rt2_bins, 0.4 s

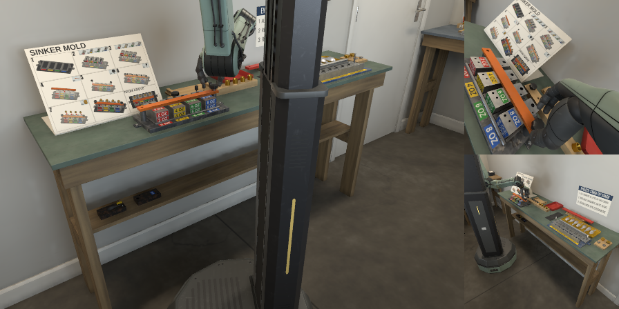R 58 -491 967, 2 -2 -100, 81 -58 3, 48, tips 19 23 149, 31 90 150, 8 89 150, -13 48 80. Base. Camera 126 900 1420, -9 -87 -49, -99 11 -1

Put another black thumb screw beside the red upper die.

0 175 114 125 128 128 115 137 128 128 128 128 128 128 128 128 128 128 128 128 128 128 128
